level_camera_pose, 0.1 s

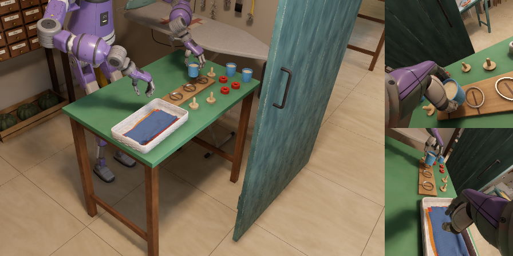R -175 902 1411, 0 100 0, 96 0 29, 21, tips 15 29 124, 21 64 125, 4 65 125, -13 65 122. L 56 919 1712, 0 100 0, -92 0 38, 51, tips 15 -13 124, 24 -79 126, 6 -78 125, -10 -42 56. Base. Camera 1853, 3 61 79, 100 -5 0
R456725603500600500596500529021t500500500i500500500m500500500r500500500 L514730678500600500408500538051t500500500i500500500m500500500r500500500 B500500500

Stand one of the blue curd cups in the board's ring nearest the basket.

Rt500499500 L509730671500600499410500544036t500489499i500505500m500505499
